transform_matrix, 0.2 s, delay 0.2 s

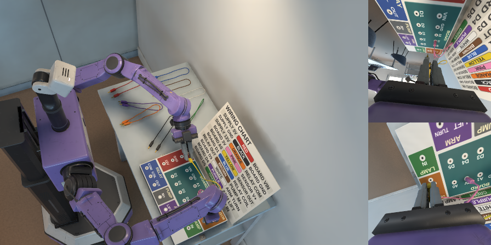R 501 -471 98, -2 1 -100, 3 100 1, 10. L 502 -242 195, 0 -71 -71, 100 0 0, 10. Base. Camera 206 -811 1454, 22 49 -84, 95 -32 6
right matrix: -0.999 0.034 -0.018 0.501 0.033 0.999 0.006 -0.471 0.018 0.005 -1.000 0.098; gripper: 0.010
left matrix: -0.002 1.000 -0.002 0.502 0.708 0.000 -0.706 -0.242 -0.706 -0.003 -0.708 0.195; gripper: 0.010
base: 0.000 0.000 0.000

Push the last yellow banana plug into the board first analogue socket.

right matrix: -0.999 0.035 -0.015 0.501 0.035 0.999 0.002 -0.470 0.015 0.002 -1.000 0.089; gripper: 0.000
left matrix: -0.002 1.000 -0.001 0.502 0.708 0.001 -0.706 -0.242 -0.706 -0.002 -0.708 0.194; gripper: 0.000
